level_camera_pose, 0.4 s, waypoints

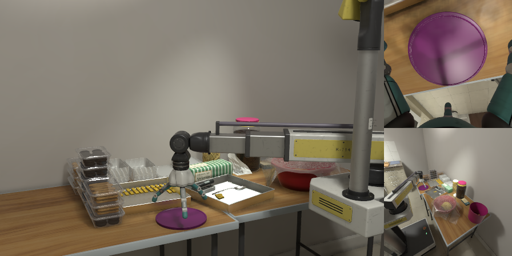R -42 568 1422, 0 100 0, 93 0 -38, 142, tips 0 -109 127, 95 55 129, -96 55 128. Camera 614, 0 19 98, 100 1 0
R490642606500600500593500462142t500500500i500500500m500500500

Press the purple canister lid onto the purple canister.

R489653606i500501499
